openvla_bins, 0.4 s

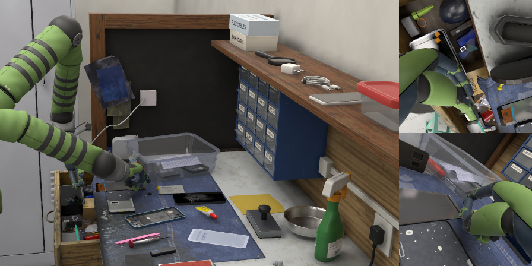R -195 202 1864, 17 79 59, 50 -58 64, 0, tips 35 91 109, 29 119 144, 5 30 68. L -397 152 1960, 41 55 -73, 16 -83 -54, 27, tips 15 -20 147, 23 -62 144, 6 -62 143. Camera 759, 3 -95 -30

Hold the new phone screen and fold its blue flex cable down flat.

129 132 130 128 128 128 0 128 128 128 128 128 128 128 128 128 128 127 128 128 128 128 60 128 128 128 128 128 128 128 128 128
